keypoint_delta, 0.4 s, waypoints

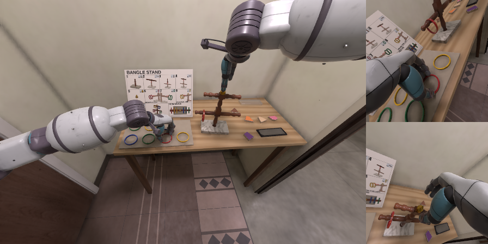R 192 248 517, 6 99 14, 39 -16 91, 68, tips 21 14 153, 34 102 154, 9 102 154. L -94 519 435, 0 100 0, -56 0 -83, 46, tips 21 -21 153, 34 -86 154, 9 -90 154. Base. Camera 554, 0 70 72, 100 0 0

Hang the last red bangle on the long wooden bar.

R500500501498501495502500503t500500500i500500500m500500500 L497478513532499500509498479t501488498i499503500m500506499
